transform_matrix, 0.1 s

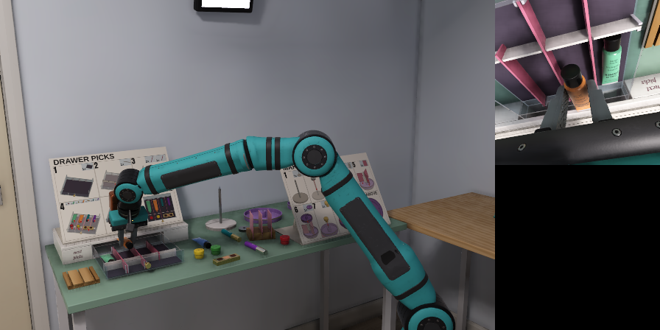R 855 483 77, 40 -14 -90, 33 94 0, 27. Base. Camera -419 1305 618, 66 -73 -20, -75 -67 -2
matrix: -0.853 0.333 0.403 0.855 0.300 0.943 -0.143 0.483 -0.427 -0.001 -0.904 0.077; gripper: 0.027
base: 0.000 0.000 0.000

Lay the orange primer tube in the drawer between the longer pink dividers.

matrix: -0.853 0.333 0.402 0.855 0.300 0.943 -0.144 0.483 -0.427 -0.002 -0.904 0.047; gripper: 0.024
